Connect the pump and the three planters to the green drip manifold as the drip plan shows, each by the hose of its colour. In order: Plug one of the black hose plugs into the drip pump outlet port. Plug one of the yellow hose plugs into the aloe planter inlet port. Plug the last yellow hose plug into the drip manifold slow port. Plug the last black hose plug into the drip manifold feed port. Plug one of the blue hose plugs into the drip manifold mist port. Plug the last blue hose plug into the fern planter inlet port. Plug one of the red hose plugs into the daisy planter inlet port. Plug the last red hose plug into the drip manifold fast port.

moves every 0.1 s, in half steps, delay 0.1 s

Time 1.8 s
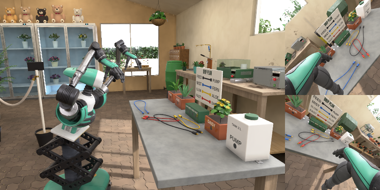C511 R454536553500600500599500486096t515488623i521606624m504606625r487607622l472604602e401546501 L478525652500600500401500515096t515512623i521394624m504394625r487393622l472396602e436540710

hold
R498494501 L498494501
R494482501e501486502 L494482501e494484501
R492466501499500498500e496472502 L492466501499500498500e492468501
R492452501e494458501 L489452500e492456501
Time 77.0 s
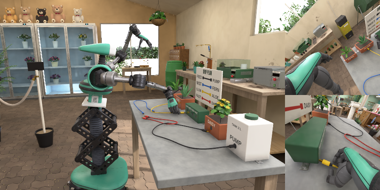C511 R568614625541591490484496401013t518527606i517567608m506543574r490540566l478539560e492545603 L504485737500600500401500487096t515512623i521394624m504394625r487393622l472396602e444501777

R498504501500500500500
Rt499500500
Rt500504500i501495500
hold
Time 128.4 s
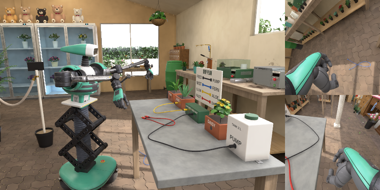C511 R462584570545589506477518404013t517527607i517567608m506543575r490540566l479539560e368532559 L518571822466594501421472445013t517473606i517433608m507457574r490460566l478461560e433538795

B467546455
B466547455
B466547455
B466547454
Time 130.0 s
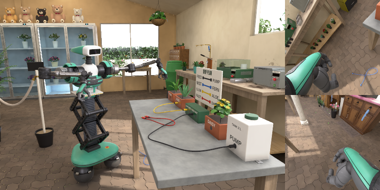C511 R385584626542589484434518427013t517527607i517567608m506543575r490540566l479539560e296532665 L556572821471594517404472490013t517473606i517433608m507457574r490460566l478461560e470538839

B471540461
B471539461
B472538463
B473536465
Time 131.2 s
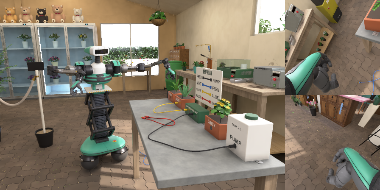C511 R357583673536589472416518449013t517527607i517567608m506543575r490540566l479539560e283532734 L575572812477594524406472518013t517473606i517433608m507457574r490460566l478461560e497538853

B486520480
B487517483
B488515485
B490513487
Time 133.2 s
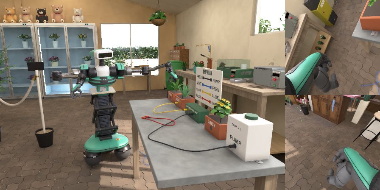C511 R351597689533590470412518456013t517527607i517567608m506543575r490540566l479539560e282553752 L581585807479594527408471526013t517473606i517433608m507457574r490460566l478461560e507553855

R500542500e497560493 L500540500e503546501
R498540501e499558492 L499538498e504546500
R500544500e499562492 L500544500e503548501
R500542500502500499500e499560492 L500540500e503546501
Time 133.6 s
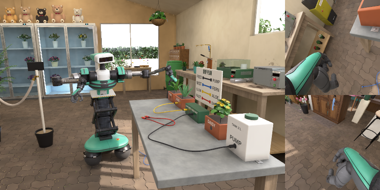C511 R351606689533590470412518456013t517527607i517567608m506543575r490540566l479539560e281566750 L581594807479594527408472526013t517473606i517433608m507457574r490460566l478461560e508563855

R500542500e499558492 L500542500e503542503
R500540500e498558490 L500538500e503542501
R500546500e500564489 L498546501e503546501
R499546498e500566489 L500546500e502546504
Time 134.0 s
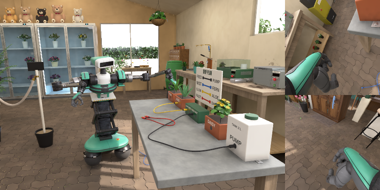C511 R351615689533590471412518457013t517527607i517567608m506543575r490540566l479539560e281578748 L581603807479594527408472526013t517473606i517433608m507457574r490460566l478461560e508572856

R500546500e500566489 L501546502e501544502
R498542501e500564489 L500542500500500500500e501540502
R498542501e500562489 L499540503e501538502
R500546500e500564489 L500544500e499536503
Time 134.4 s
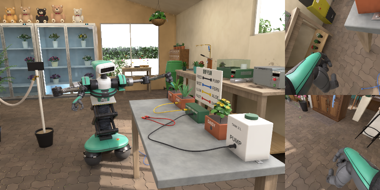C511 R351625688533590471412518457013t517527607i517567608m506543575r490540566l479539560e281592746 L581613807479594528408471526013t517473606i517433608m507457574r490460566l478461560e509580856

R500544500e502564488 L500544500e499534503
R500538500e502560488 L500538500e496530502
R499538503498502501500e502560488 L499536503e494528502
R499536503e502562488 L499536503498500501500e494528502
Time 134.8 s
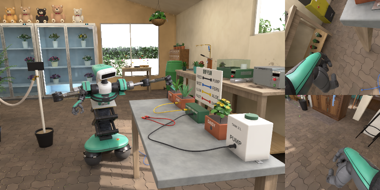C511 R351635689533590471412518457013t517527607i517567608m506543575r490540566l479539560e281605744 L581622807479594528408471525013t517473606i517433608m507457574r490460566l478461560e508587856

R500530500e502558488 L499530503e494528502
R500518500e503552488 L499518503497500499500e496524500
R499506503497500499500e502538490 L499506503e496514500
R499498503e500520496 L499500503
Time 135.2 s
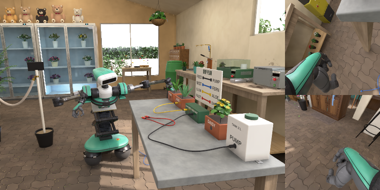C511 R351639689533590470412518457013t517527607i517567608m506543575r490540566l479539560e281615742 L581627807479594526408472526013t517473606i517433608m507457574r490460566l478461560e507592857

hold
hold
hold
hold
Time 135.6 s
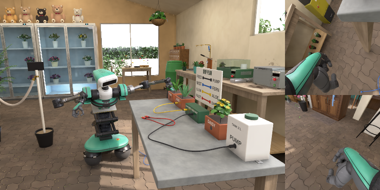C511 R351638689533589469412518457013t517527607i517567608m506543575r490540566l479539560e281616742 L581626807479594526408472526013t517473606i517433608m507457574r490460566l478461560e507591857

Lt500501501i500499502m500500501
Lt500506509i499491511m499499512r500501505l501500501
L500500500t500520517i500477517m498488532r499498525l502503513
Lt499531515i502470513m498460545r497473550l499490537
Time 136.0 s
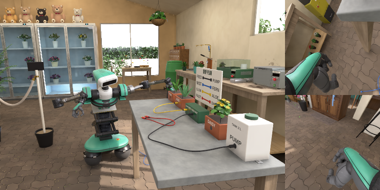C511 R351638689533589469412518457013t517527607i517567608m506543575r490540566l479539560e281616742 L581626807479594526408472526021t518477613i516426616m506457583r490461570l479462561e507591857

Lt500531506i504477505m498441535r497440547l493459545
Lt498519500i504489500m500459516r499443525l490438527
Li502494499m500478501r500462503l495451504
Lm500490499r500485498l500476494
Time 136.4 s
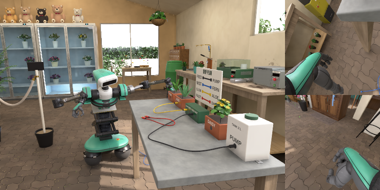C511 R351638689533589469412518457013t517527607i517567608m506543575r490540566l479539560e281616742 L581626807479594526408472526096t516511623i520397625m504402626r487403623l471412609e507592857

Ll501490495
L488518503503508501500
L467552510507522501500
L451580517510532502500
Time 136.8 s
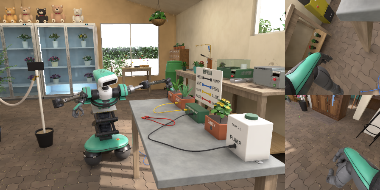C511 R351638689533589469412518457013t517527607i517567608m506543575r490540566l479539560e281616742 L579629807480594529409471529096t515512623i521396625m504394625r487394622l472397603e505589860

L442592518511536504500
L442594518512538503500
L444594516512538503500
L444594517511538504500
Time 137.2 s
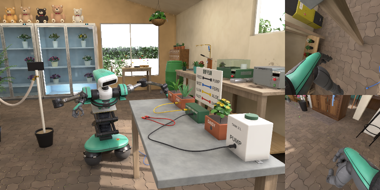C511 R351638689533589469412518457013t517527607i517567608m506543575r490540566l479539560e281616742 L568648812488590541420466550096t515512623i521396625m504394625r487394622l472397603e498585868

L444594517511536504500
L444592517512536503500
L444592516512538503500
L444592516511538504500
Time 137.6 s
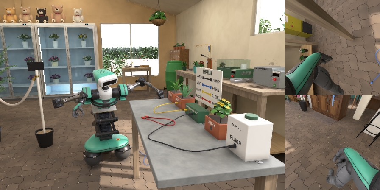C511 R351638689533589469412518457013t517527607i517567608m506543575r490540566l479539560e281616742 L555670816499586552439459568096t515512623i521396625m504394625r487394622l472397603e496583870

L444594516511536504500
L444594517512536503500
L442594518512538503500e515514489
L442592516512538503500e519520488
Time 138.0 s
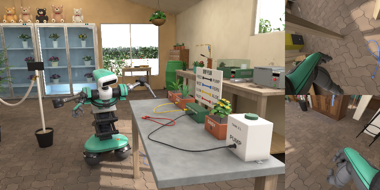C511 R351638689533589469412518457013t517527607i517567608m506543575r490540566l479539560e281616742 L544689820512581558460451577096t515512623i521396625m504394625r487394622l472397603e498584868

L444592516511538504500e522524484
L442594518512538503500
L442594518512538503500
L442592518512536503500
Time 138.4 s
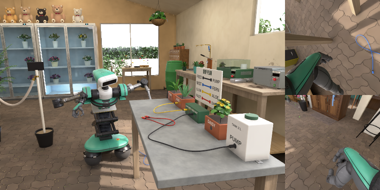C511 R351638689533589469412518457013t517527607i517567608m506543575r490540566l479539560e281615742 L534706823524577559480444581096t515512623i521396625m504394625r487394622l472397603e503590863

L443592520511536504500
L443592520510538502500
L442592518512538502500
L442592518512538503500
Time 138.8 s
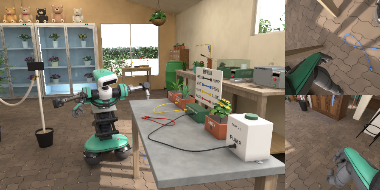C511 R351638689533589469412518457013t517527607i517567608m506543575r490540566l479539560e281615742 L522728827540572557505436577096t515512623i521396625m504394625r487394622l472397603e508602857

L445592519512538503500
L445592519511538504500
L443592520511538504500
L443592520512536503500
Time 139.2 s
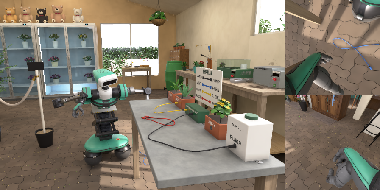C511 R351638689533589469412518457013t517527607i517567608m506543575r490540566l479539560e281615742 L512745831551569551524431569096t515512623i521396625m504394625r487394622l472397603e511618848

L443592520512536502500e492588456
L443592520511538504500
L444590517511538504500
L444590522512538503500
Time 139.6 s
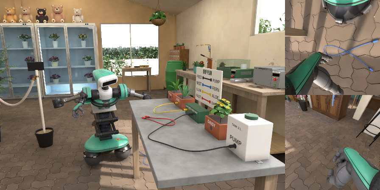C511 R351639689533589469412518457013t517527607i517567608m506543575r490540566l479539560e281616742 L501764835562566541542427553096t515512623i521396625m504394625r487394622l472397603e507637839

L445590519512538503500
L445590519511538504500
L443590520511538504500e433586466
L455570517508528503500
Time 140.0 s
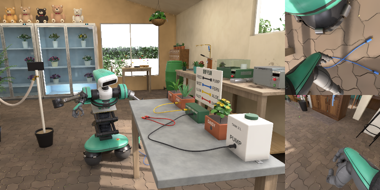C511 R351638689533589469412518457013t517527607i517567608m506543575r490540566l479539560e281616742 L490783839571564529556424533096t515512623i521396625m504394625r487394622l472397603e496656833

L477534508503514503500
L494508502501504502500
hold
hold
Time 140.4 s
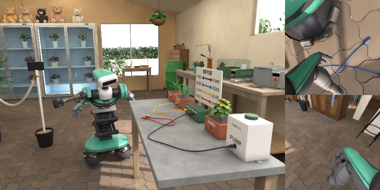C511 R351638689533589469412518457013t517527607i517567608m506543575r490540566l479539560e281615742 L485790840573564523559424525096t515512623i521396625m504393625r487394622l472397603e492660831

hold
hold
L503498503
hold
L503500501
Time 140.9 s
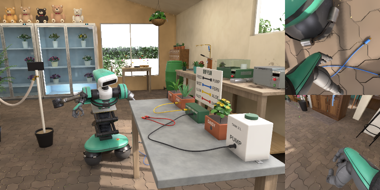C511 R351638689533589469412518457013t517527607i517567608m506543575r490540566l479539560e281615742 L486790840573565524560424526096t515512623i521396625m504393625r487394622l472397603e492660831

hold
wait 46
Lt500501500i500496499
Lt500507497i500490495m500496498r500498499
Lt500515492i500482490m500487493r500491495l499494496
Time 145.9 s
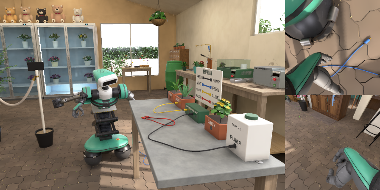C511 R351638689533589469412518457013t517527607i517567608m506543575r490540566l479539560e281615742 L486790840573565524560424526096t515517621i521389622m504391624r487392621l472397603e492660831

Lt502519487i500480486m500485490r501487492l499489493
Lt499516487i500488490m500485489r500480486l498482485
Lt499510491i500492492m500489491l497482484
Lt496504496m500492493r500490492l498489488
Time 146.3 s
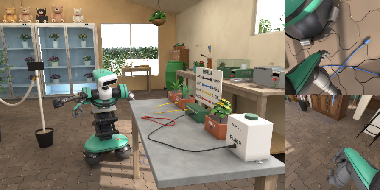C511 R351638689533589469412518457013t517527607i517567608m506543575r490540566l479539560e281615742 L486790840573565524560424526096t515536607i521372608m504372611r487371607l470378587e492660831

Lt500501498l499495494
hold
B502501500
B506502500
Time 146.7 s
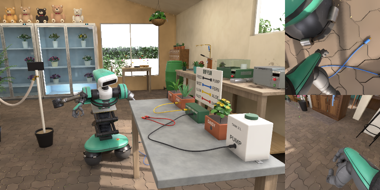C511 R351638689533589469412518457013t517527607i517567608m506543575r490540566l479539560e281615742 L486790840573565524559424526096t515536606i521370607m504370608r488369605l469375583e492660831

B513505500
B521507500
B528509500
B533511500
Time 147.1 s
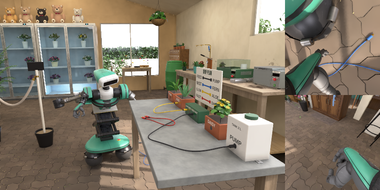C511 R356638682533589469412518457013t517527607i517567608m506543575r490540566l479539560e287615735 L491790834573565524559424526096t515536606i521370607m504370608r488369605l469375583e497660825

B536512500
B538513500
B539513501
B538513500
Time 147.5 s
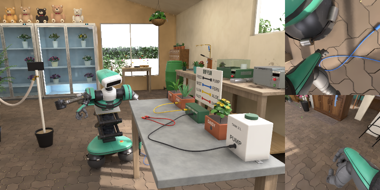C511 R367638670533589469412518457013t517527607i517567608m506543575r490540566l479539560e297615723 L502790821573565524559424526096t515536606i521370607m504370608r488369605l469375583e508660812

B536512500
B532511500
B527509501
B520507500
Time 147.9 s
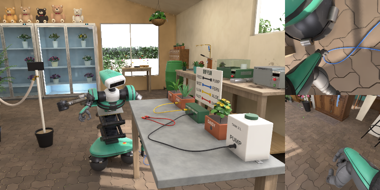C511 R376639659533589469412518457013t517527607i517567608m506543575r490540566l479539560e306615712 L511790810572565524560424526096t515536606i521370607m504370608r488369605l469375583e517660801

B513505500
hold
R499498503
hold
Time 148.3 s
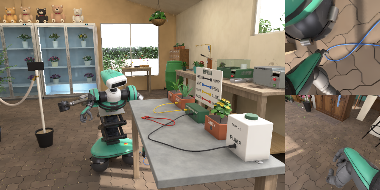C511 R378638656533589469412518457013t517527607i517567608m506543575r490540566l479539560e309615709 L513790808573565524559424526096t515536606i521370607m504370608r488369605l469375583e519660799

hold
hold
L511500500504516498500
L523502497507530497500
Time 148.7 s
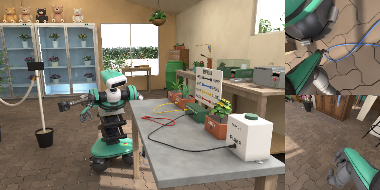C511 R379639656533589469412518457013t517527607i517567608m506543575r490540566l479539560e309615709 L514790808574564522560423523096t515536606i521370607m504370608r488369605l469375583e519660798

L529502492508538499500
L529502487508538499500
L528500488508536499500
L525502487508536499500
